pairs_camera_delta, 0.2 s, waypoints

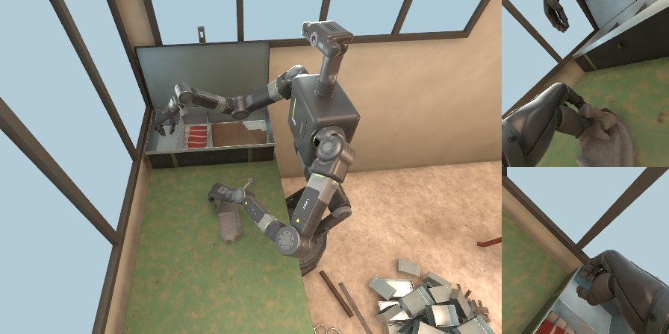R -396 -163 1266, -7 65 76, -95 19 -25, 17, tips 15 31 124, 21 63 125, 4 63 125, -13 63 122, -27 65 110. L -161 138 1276, -30 44 84, 79 61 -3, 5, tips 17 -33 125, 21 -53 126, 9 -53 127, -13 -48 122, -28 -49 109. Base. Camera 1933, 0 -64 -77

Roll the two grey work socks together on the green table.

R: position x=+0 y=+0 z=+0 grip=-1 thumb thumb_x=+0 thumb_y=+0 thumb_z=+0 index index_x=+0 index_y=+0 index_z=+0 middle middle_x=+0 middle_y=+1 middle_z=+0 ring ring_x=+0 ring_y=+0 ring_z=+0 little little_x=+0 little_y=+0 little_z=+0 | L: position x=+9 y=+5 z=-3 rotation rx=+3.9 ry=-2.7 rz=+5.5 grip=-5 thumb thumb_x=+3 thumb_y=-41 thumb_z=-21 index index_x=-3 index_y=+23 index_z=-12 middle middle_x=-4 middle_y=+15 middle_z=-8 ring ring_x=+0 ring_y=+1 ring_z=-1 little little_x=+0 little_y=-1 little_z=+0 | base forward=+0 left=+0 turn_left=+0.0
